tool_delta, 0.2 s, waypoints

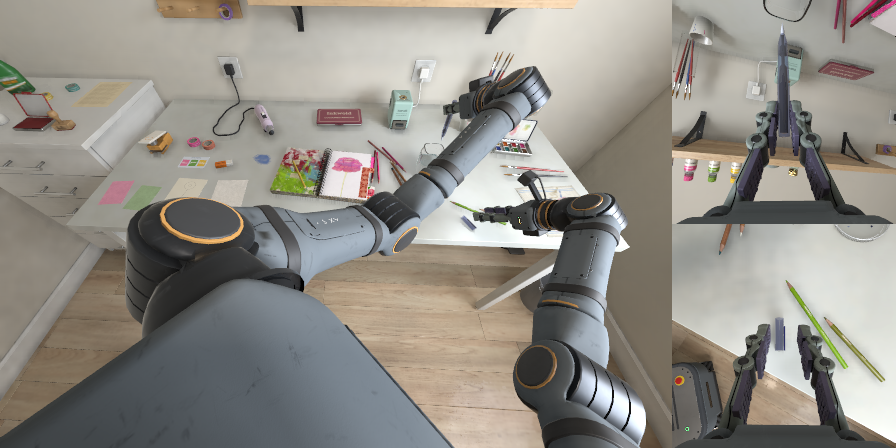R 411 521 403, -27 75 60, 91 0 41, 31. L 307 337 614, -6 56 83, -97 17 -19, 12. Camera 592, 0 82 58, 100 0 0

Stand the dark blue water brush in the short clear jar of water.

R494495462500500500500 L510498508497494508488
